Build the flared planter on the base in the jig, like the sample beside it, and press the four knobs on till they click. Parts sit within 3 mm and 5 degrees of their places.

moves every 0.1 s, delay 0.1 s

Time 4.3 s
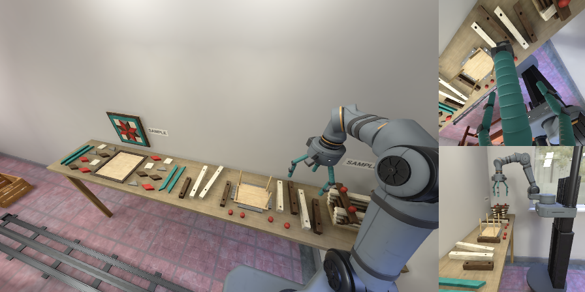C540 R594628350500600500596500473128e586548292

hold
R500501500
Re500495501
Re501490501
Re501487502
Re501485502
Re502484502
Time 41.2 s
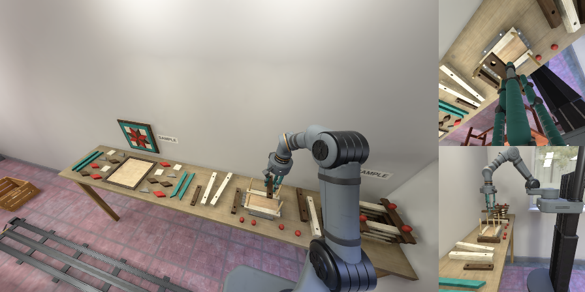C540 R571666369500600500596500474040e574560321

R506503499
R502503500
hold
R499501500
hold
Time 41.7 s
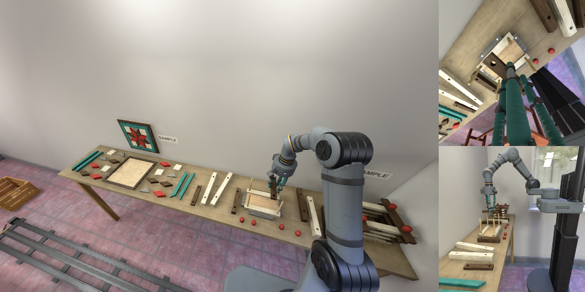C540 R575668369500600500596500473040e576560321

hold
hold
R507500498
R515501496
R524502493
R528504492
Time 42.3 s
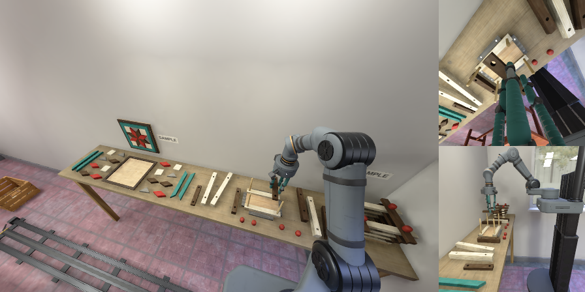C540 R578668368500600500596500473040e578560320

R523507494
R514509496
R506508498
R501506500
R500506500
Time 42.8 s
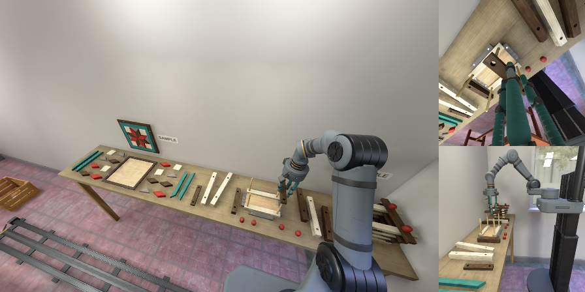C540 R587671365500600500596500473040e584561319

R500509500
R500517500
R499526500
R499532500
R500534500
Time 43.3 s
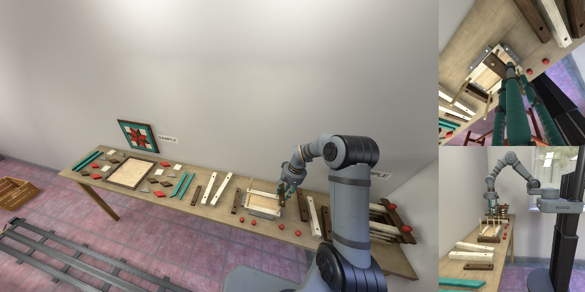C540 R587680365500600500596500473040e584565324

R500535500
R500534500
R500531500
R500527500
R500520499
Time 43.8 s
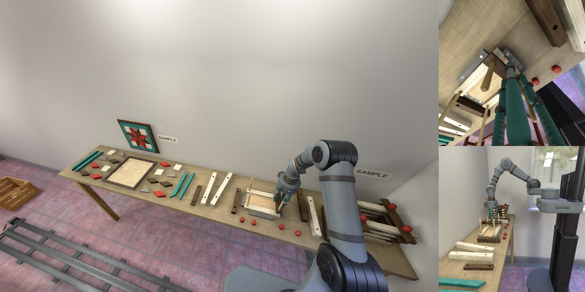C540 R587698365500600499596500473040e585576333

R500512499
R500505500
R500501500
hold
hold
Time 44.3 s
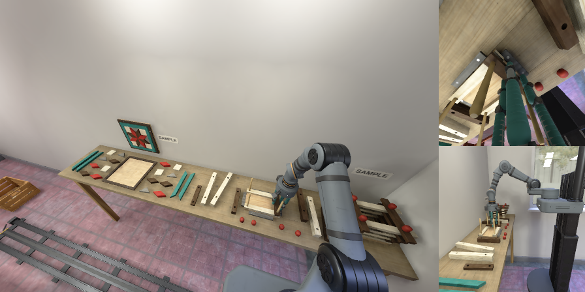C540 R587704365500600500596500473040e585581335

R500501500500500500511
hold
hold
hold
hold
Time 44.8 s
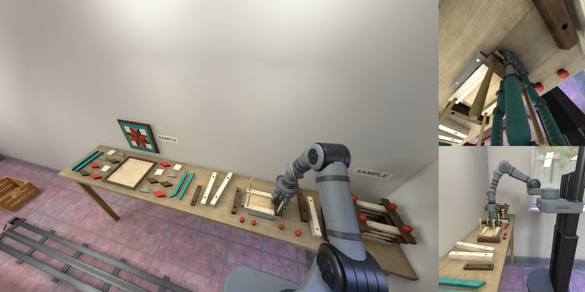C540 R587705365500600500596500473051e585581335

hold
R500496500
R500488500
R500475500500500500507
R500462500
R500453500
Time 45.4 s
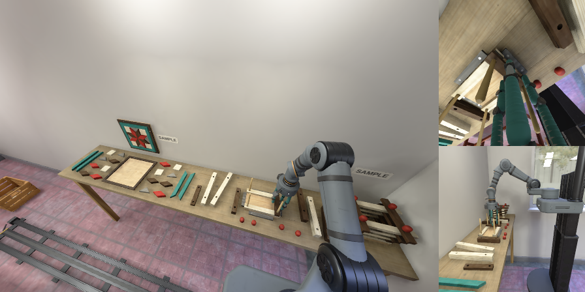C540 R587699365500600500596500473052e585576332

R500450500
R497451501
R491453502
R480460504
R467470506
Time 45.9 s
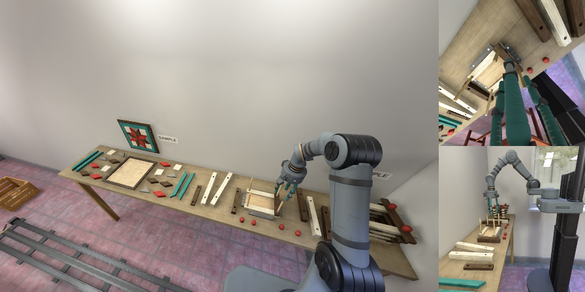C540 R586673365500600501596500473058e582561320

R456482508499499500500e477497500
R450492509
R449500509499499500500
R449504509500498500500
R450508509
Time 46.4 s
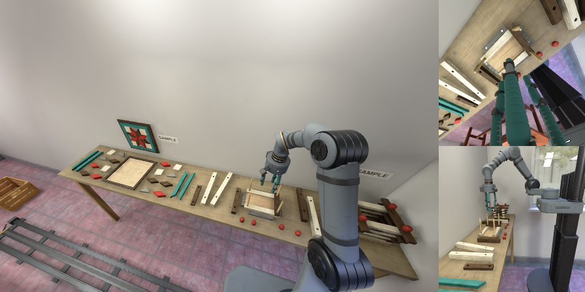C540 R563663369500600500597500474058e569559321

R451510508
R451512508500499500500
R451513508
R451514508500499501500
R452515508
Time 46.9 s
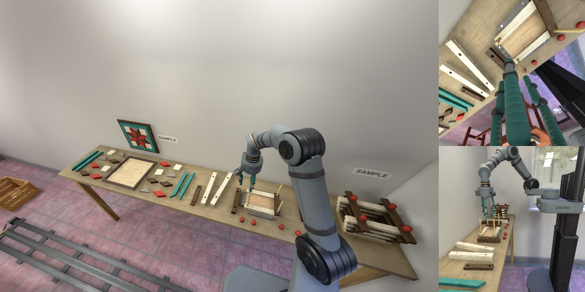C540 R536669374501600499597499476058e552564328

R453517508501499501500
R453518508501498500500
R453518508
R454519508
R454520508501499501500
